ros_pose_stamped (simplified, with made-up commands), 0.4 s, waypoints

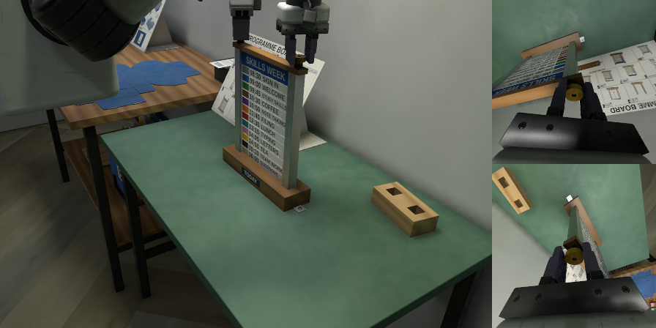R 476 -119 1086, 0 0 -100, -93 37 0, 29. L 477 118 1085, 0 0 -100, 47 88 0, 25. Camera -94 -813 1337, 46 73 -50, 85 -53 1
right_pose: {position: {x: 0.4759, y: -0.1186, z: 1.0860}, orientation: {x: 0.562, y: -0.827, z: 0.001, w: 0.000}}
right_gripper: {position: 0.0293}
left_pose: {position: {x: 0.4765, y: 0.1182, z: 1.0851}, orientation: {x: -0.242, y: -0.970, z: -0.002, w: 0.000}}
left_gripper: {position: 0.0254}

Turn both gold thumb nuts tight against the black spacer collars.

right_pose: {position: {x: 0.4751, y: -0.1185, z: 1.0860}, orientation: {x: 0.561, y: -0.828, z: 0.003, w: 0.000}}
right_gripper: {position: 0.0454}
left_pose: {position: {x: 0.4759, y: 0.1179, z: 1.0854}, orientation: {x: -0.249, y: -0.968, z: -0.003, w: -0.001}}
left_gripper: {position: 0.0471}
